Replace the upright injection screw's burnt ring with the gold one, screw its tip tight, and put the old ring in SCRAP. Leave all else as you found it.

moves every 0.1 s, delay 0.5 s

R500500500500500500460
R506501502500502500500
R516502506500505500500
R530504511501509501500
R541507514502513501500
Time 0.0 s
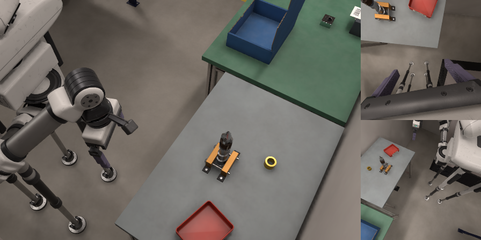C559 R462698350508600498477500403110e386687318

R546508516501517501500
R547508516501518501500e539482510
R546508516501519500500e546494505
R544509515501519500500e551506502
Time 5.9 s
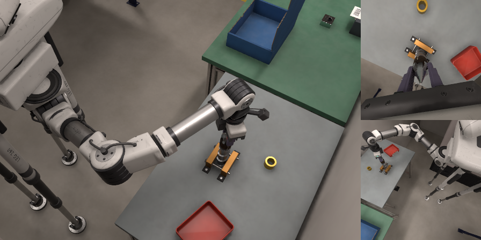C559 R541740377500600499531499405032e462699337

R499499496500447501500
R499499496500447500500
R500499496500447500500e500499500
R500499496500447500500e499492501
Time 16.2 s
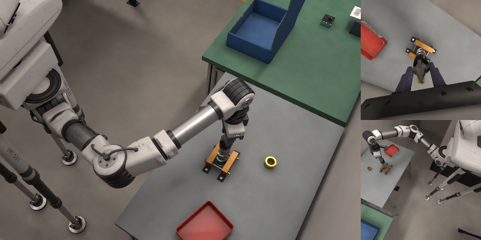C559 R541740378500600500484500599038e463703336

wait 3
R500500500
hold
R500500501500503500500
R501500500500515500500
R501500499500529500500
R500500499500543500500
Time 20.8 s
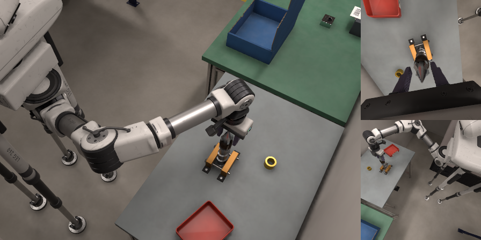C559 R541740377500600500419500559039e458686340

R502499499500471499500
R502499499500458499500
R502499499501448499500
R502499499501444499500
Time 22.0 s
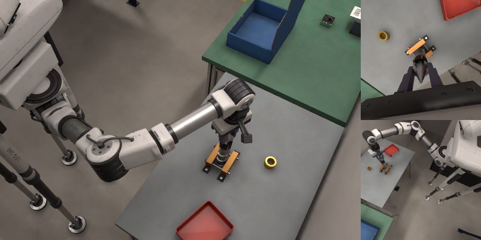C559 R541740377499600500430499429032e460694337

R500499499501444500500
R500499499502443500500
R499499498501443501500e500503499
R499499498501444501500e499498500
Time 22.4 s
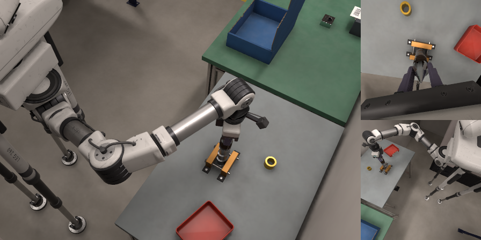C559 R541740377500600499496499400032e461697337

R499499498501444501500
R500499498501444501500
R500499498501443501500e500501500
R500499497500443500500e499493501
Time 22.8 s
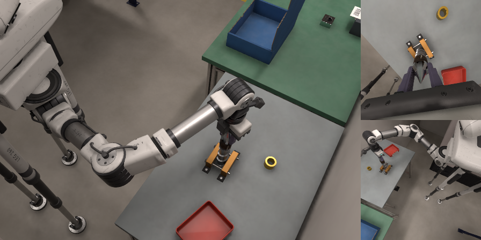C559 R541740378501600500578499438032e462701336

R500499497500444500500
R500499497500444500500
R500499497501444500500
R501499497501444500500e498495500
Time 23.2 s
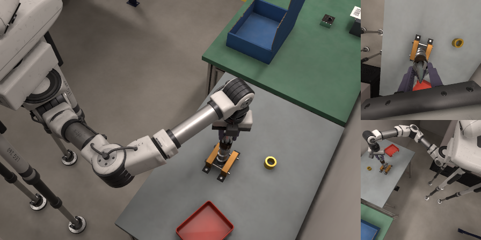C559 R541740378500600500600500505032e462702336

R501499497500446500500
R501499497500454500500
R501499497500466500500
R501499497500482499500
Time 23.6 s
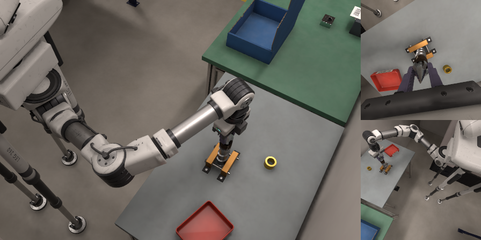C559 R541739378500600500555500584032e462702336

hold
hold
R500500500500500500500
hold
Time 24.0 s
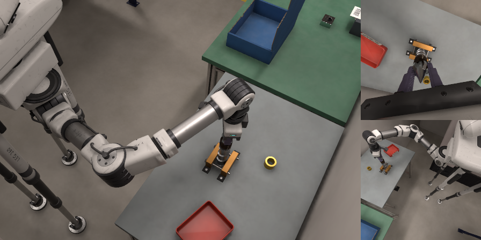C559 R541739378499600500496500600032e462701336

hold
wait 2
R500500499500500500516
hold
hold
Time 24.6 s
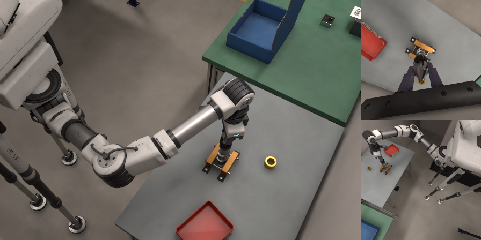C559 R541739378500600500485500599032e463702336

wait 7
R500500500500507500500
R501500499500519500500
R501499499500533500500
R501499499500546500500
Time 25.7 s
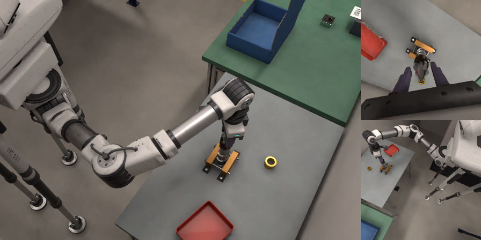C559 R541739377500600500485500599048e462702336

R500500499499554500500
R500500500499556500500
R500500501500556500500
R500500500500557500500
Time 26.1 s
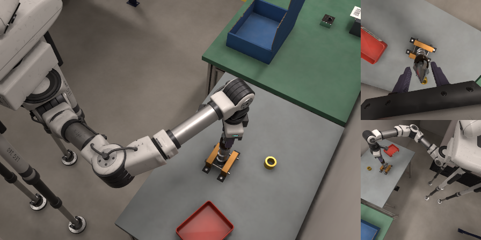C559 R541739377500600500498500600048e462701336

R500500500500557500500
R500500500499557500500
R500500500500556500500
R500500500500556500500
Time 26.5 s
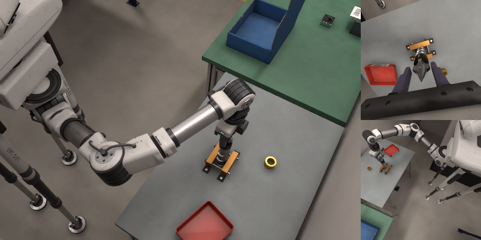C559 R541739377500600500573500568048e461697337

R500500500500557500500
R500500501499557500500
R500500500500556500500e500499500
R500500500500556500500
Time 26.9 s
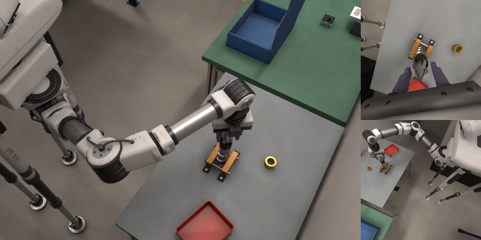C559 R541739377500600500600500501048e460694337

R500500499500557501500e502503500
R500499500499557500500e502503500
R500500501499557500500
R500500500500556500500e500498501
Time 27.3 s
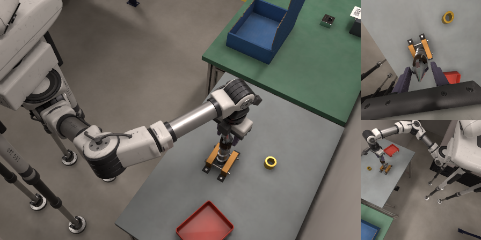C559 R541739377500600500568500427048e459690338

R500500500500556500500e501501500
R500500500499557500500
R500500500499557501500e501502500
R500500500500557500500
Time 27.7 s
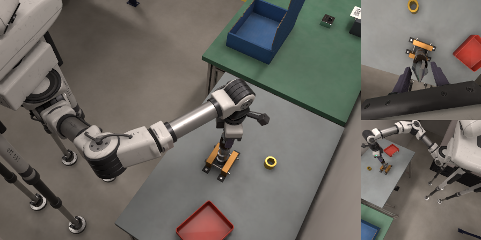C559 R541739377500600500491500400048e459691338

R500501500500557500500e499497501
R500500500499556500500e501501500
R500499500500552501500
R500500500500543500500
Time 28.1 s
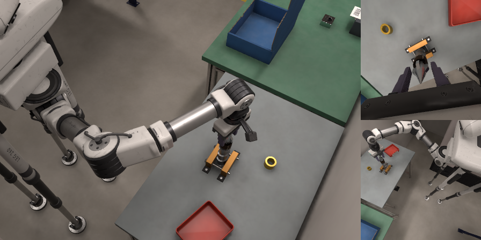C559 R541739377500600500420500440048e459690338

R500500500500529500500e499497501
R500500500500514500500
hold
hold
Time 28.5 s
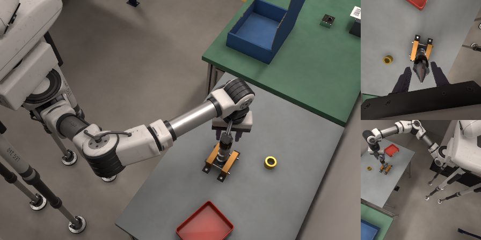C559 R541739377500600500402500518048e459690338

hold
R499500500500500500460
R500500500500500500460
R500500500500500500460
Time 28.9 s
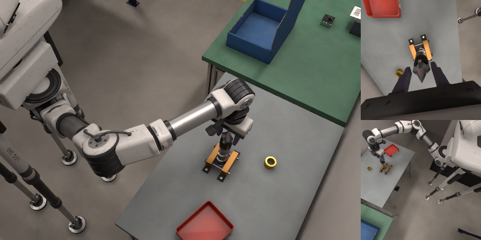C559 R541739377500600500420500560048e459689339

R500500500500500500460
R501500499500500500490
R501500499500500500490
R501500499500494500490
R501500499500481500500
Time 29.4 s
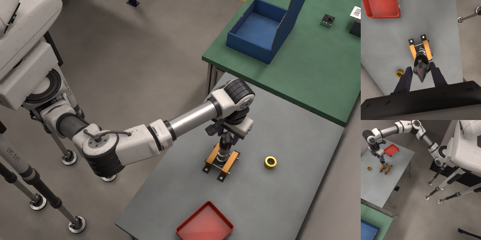C559 R541739377500600500420500560039e459689339

R501500499500468500500
R501500499500456500500
R501500499500450500500
R501500499501448499500
R501500499501447500500
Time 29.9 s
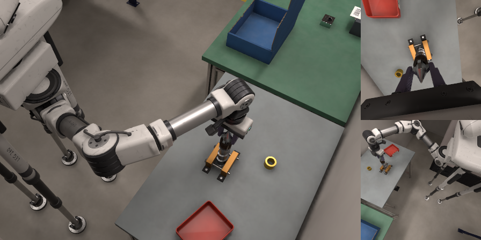C559 R541739377500600500416500554038e459690339

R501500499501447500500
R500500499500447499500
R500500499500448499500
R500500499501448499500
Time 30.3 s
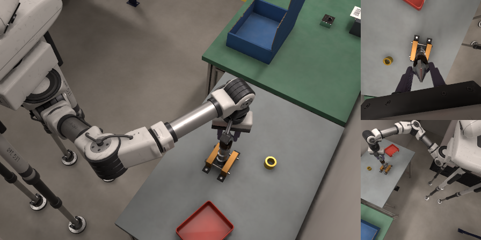C559 R541739377500600500400500502038e460692338

R500500499501448500500
R500500499501447500500
R500500498501447500500
R500500498501448500500
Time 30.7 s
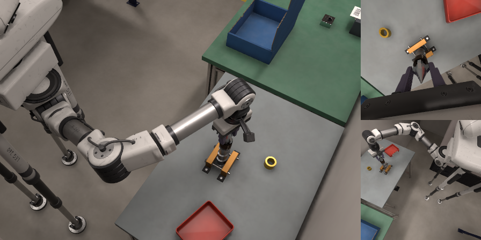C559 R541739377500600499434500425038e461697337

R500500498501448500500e499500499
R500500498501448500500
R500500498501448500500
R500500497501448500500
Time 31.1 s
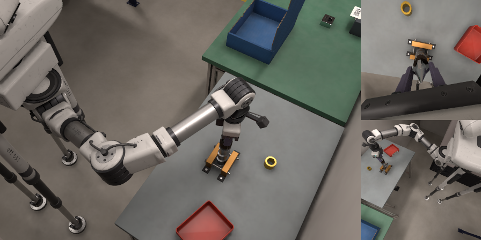C559 R541739377500600499496499400038e462699337

R500500497501447501500e500501500
R500500497501447501500e498492501
R500500497500448500500
R501500497500448500500
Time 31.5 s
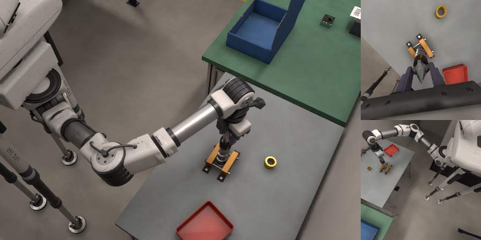C559 R541739378501600499574499432038e462701336

R501500497500448500500
R501500497500448500500e500497501
R501500497500448500500e498493501
R501500497500448499500
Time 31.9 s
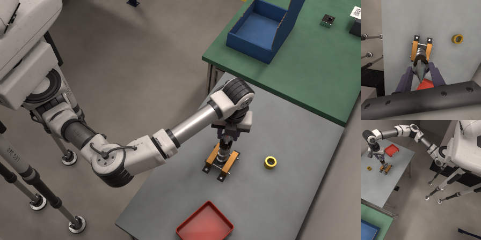C559 R541739378500600501600500494038e462700336

R501500497500448499500
R502500498500451499500
R502500498501459499500
R502500498501471499500
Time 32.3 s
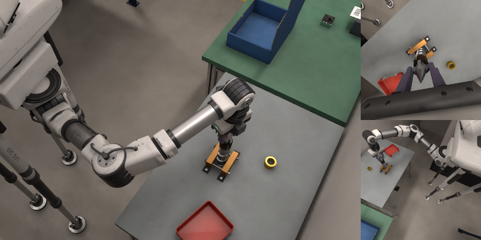C559 R541739378499600501569500572038e462700336

R502500498501486499500
hold
hold
R500500500500500500500
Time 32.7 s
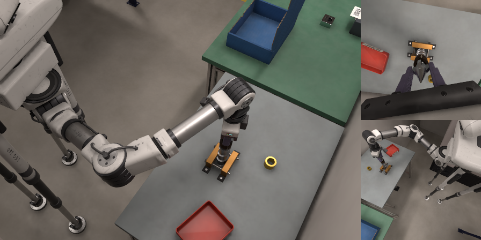C559 R541739378499600500510500599038e463702336

hold
hold
hold
R500500499500500500510
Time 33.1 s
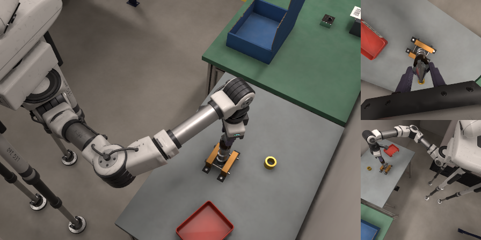C559 R541739377499600500484500599038e463703336

hold
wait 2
R500500501500501500500
R501500500500510500500
R501500499500523500500
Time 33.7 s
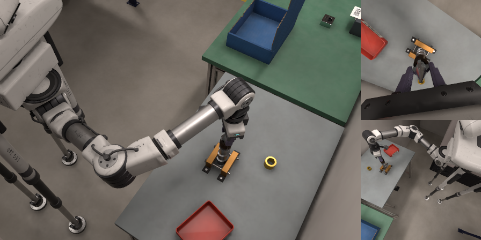C559 R541739377499600500483500599039e463703336

R501500499500538500500
R501500500500549500500
R500500500500555500500
R500500500499557500500
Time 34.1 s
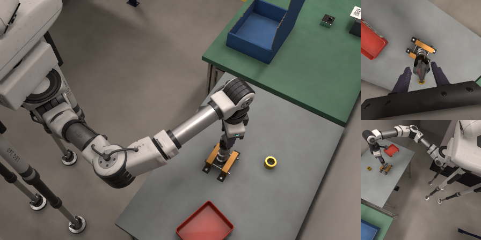C559 R541739377499600500485500599048e463703336

R500500500499557500500
R500499500500556500500
R500500500500556500500
R500500500499557500500
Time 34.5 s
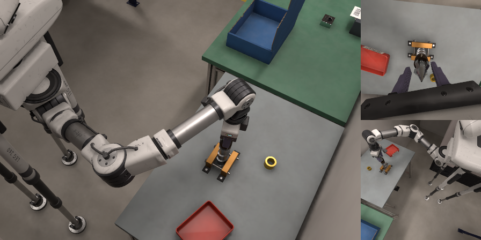C559 R541739377500600500543500590048e462700336

R500500500499557500500
R500500500500556500500
R500500500500556500500
R500500500500557500500
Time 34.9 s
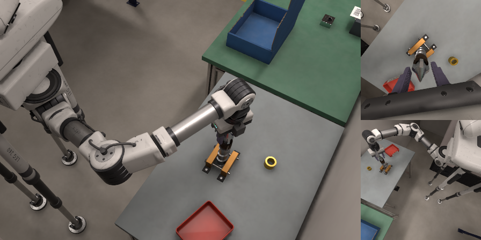C559 R541739377500600500596500528048e461697337

R500500500499557500500
R500500500499557500500e500498501
R500499500500556500500
R500500500500556500500e499499500
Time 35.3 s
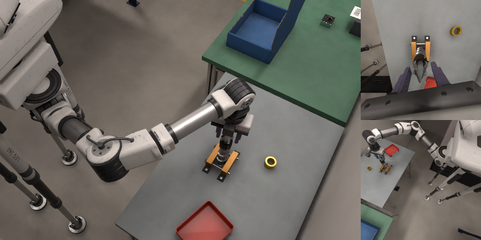C559 R541739377500600500590500457048e460693338

R500500500499557500500e501502500
R500500501499557500500
R500500500500556500500e501501500
R500499500500556500500e501503499
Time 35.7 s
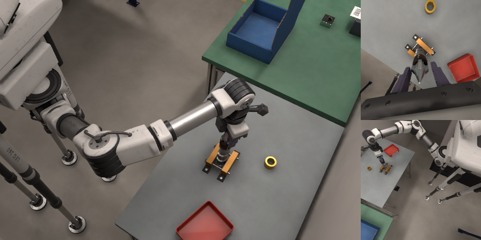C559 R541739377500600500528500404048e459690338

R500501500500557501500
R500500500499557501500e501501500
R500500500499557500500
R500500500500556500500e499496501
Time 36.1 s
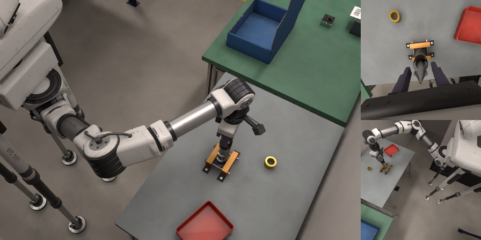C559 R541739377500600500439500421048e459690339

R500500500500549500500
R500500500500540500500
R500500500500525500500
R500500500500510500500
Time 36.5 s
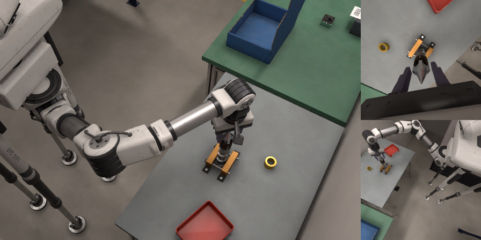C559 R541739377500600500400500492048e459690339

hold
hold
R500500500500500500460
R500500500500500500460
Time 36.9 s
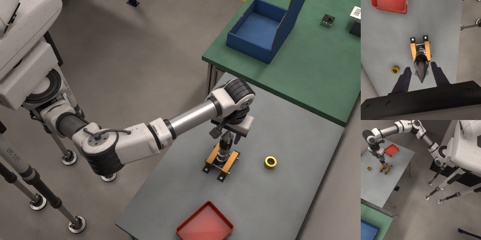C559 R541739377500600500414500551048e458688339

R500500500500500500460
hold
R500500500500500500460
R500500499500500500490
R501500499500499500490
R501499499500490500490
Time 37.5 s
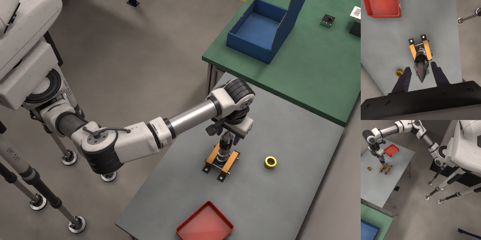C559 R541739377500600500419500559048e458687339

R501499499500478500490
R501499499500463500500
R501498498500451500500
R501498498500445500500
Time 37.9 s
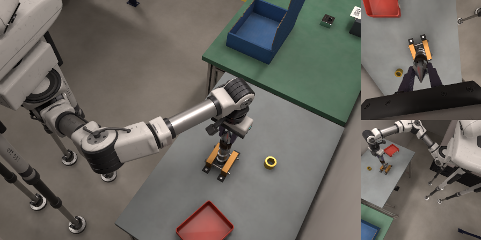C559 R541739377500600500419500559031e458687340

R501498498501444500500
R501497498501443500500
R501497498501443499500
R501497498501443499500
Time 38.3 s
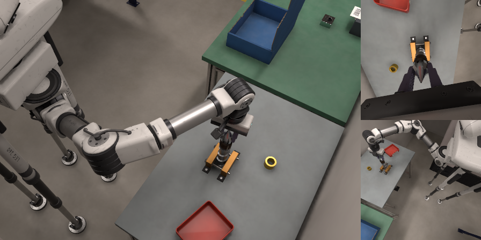C559 R541739377500600500405500531030e459689339

R501496498501443499500
R501496498501443499500
R501496498501444499500
R501495498501444500500
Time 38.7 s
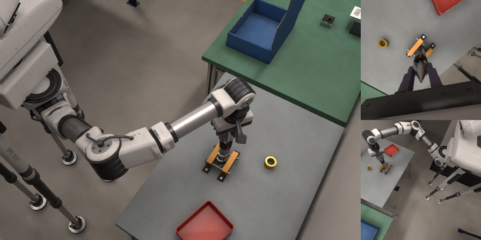C559 R541739377500600500412499453030e460693338

R501495498502443500500
R501495498502443500500
R501495498502443500500e500500500
R501496498502443500500e499498500
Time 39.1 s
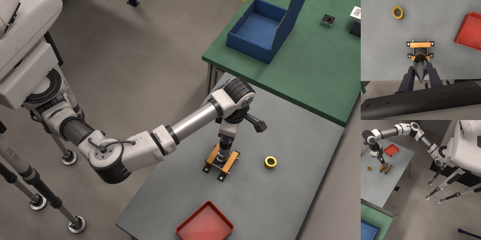C559 R541739377500600499476499403030e461697337

R501496498501444500500
R501496498501444500500
R501496498501443500500e500498501
R501496498501450500500e498492501
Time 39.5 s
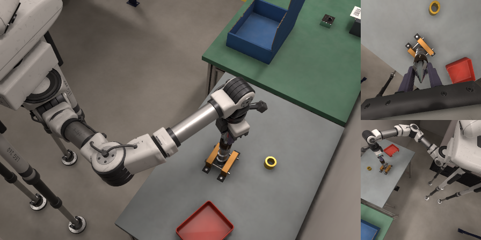C559 R541739378500600499555499417030e462700337

R501496498501460500500
R501496498501475500500
R500498499500489500500
hold
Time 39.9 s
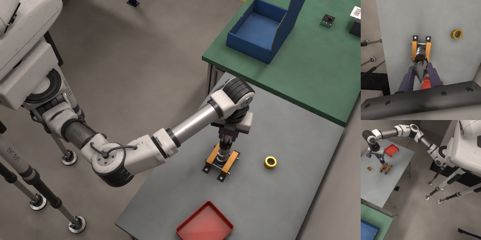C559 R541739378500600500600500494030e462701336

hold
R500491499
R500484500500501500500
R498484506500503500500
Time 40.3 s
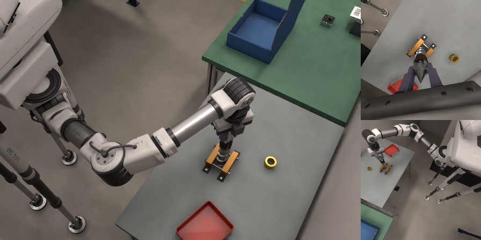C559 R541738377500600501591500542030e462700336

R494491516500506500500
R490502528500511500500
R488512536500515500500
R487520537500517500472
